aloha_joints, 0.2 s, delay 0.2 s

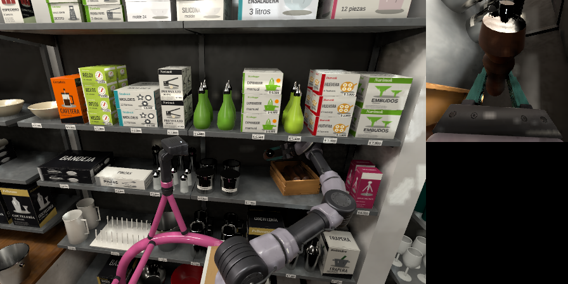R joints -32 84 103 68 -60 77 29, 351 641 165, -79 41 -45, -22 49 84, 40. Camera 213 -615 741, -13 92 -38, 99 14 0
[-0.551, 1.473, 1.795, 1.183, -1.045, 1.345, 0.511, 0.50]

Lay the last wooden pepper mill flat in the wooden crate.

[-0.543, 1.484, 1.819, 1.121, -1.122, 1.456, 0.141, 0.01]
